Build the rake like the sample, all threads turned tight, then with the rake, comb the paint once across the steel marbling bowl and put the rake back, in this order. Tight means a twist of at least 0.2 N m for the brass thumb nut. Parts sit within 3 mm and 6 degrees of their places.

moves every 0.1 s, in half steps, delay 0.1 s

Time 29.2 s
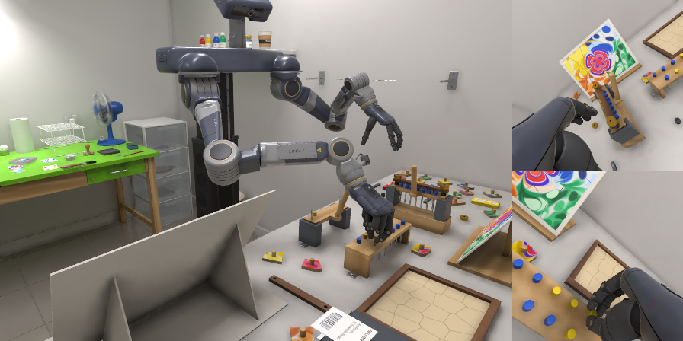C518 R573604440500600499572500430003t516537624i523557626m506555625r490540562l479540556e475561454 L605571534500600500429500570096t515512623i521394624m504394625r487393622l472396602e586560619

R495406506t500508497m500496498r500500497l501501498e508462482
R488406517t500507497l501501498e507464484
R470430541r500501497l500501498e494480489
R454460567e483500494
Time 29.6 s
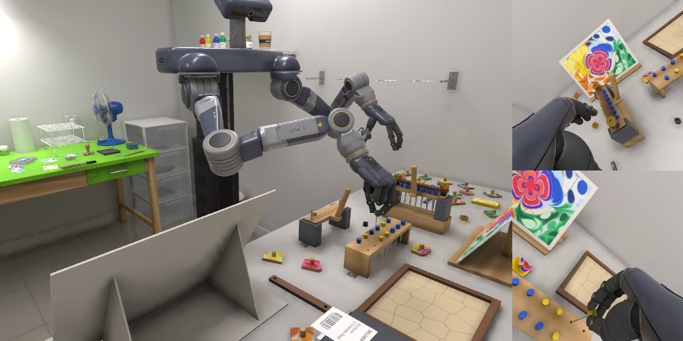C518 R572587443500600499572499430003t515538624i523557625m506555625r490540559l479541554e475554450 L605571534500600500429500570096t515512623i521394624m504394625r487393622l472396602e586560619

R446484581t499509498m500495498l500501498e479516502
R443496586t499510497i499495499r500501499e482522505
R444502589r500501499l500501499e486522507
R444502589m500494497e493522510
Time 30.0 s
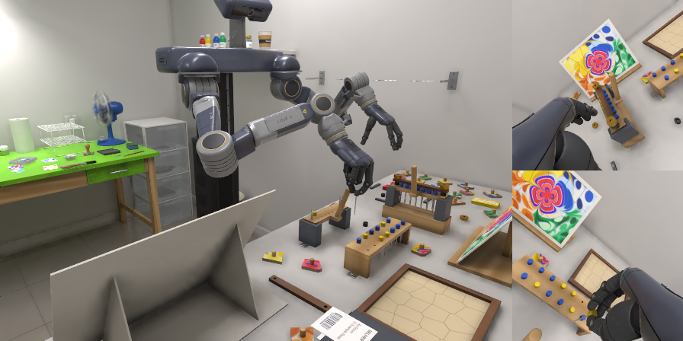C518 R559583462501600499572499430003t515538624i523557625m506555625r490541557l479542551e471558451 L605570534500600500429500570096t515512623i521394624m504394625r487393622l472396602e586560619

R444502589r499501499e498520510
R445504587e502518510
R451518574e501524513
R462536560e494528517
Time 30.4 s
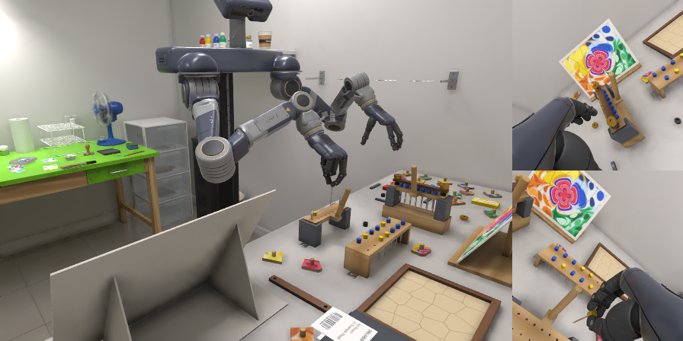C518 R549584478501600499572499430003t515538624i523556625m506555625r490542556l478542551e471563454 L605570534500600500429500570096t515512623i521394624m504394625r487393622l472396602e586560619

R478544534e487526514
R490542513e482520510
R497526503e489512504
hold
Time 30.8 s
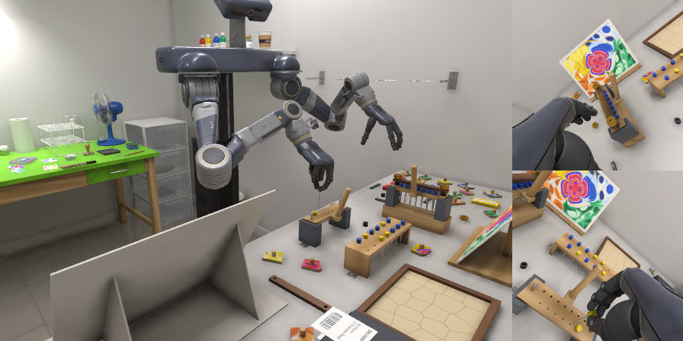C518 R545593485500600500572500430003t515538624i523556625m506555625r490542556l478542551e468567456 L605571534500600500429500570096t515512623i521394624m504394625r487393622l472396602e586560619

hold
hold
R498500499
R498502495
hold
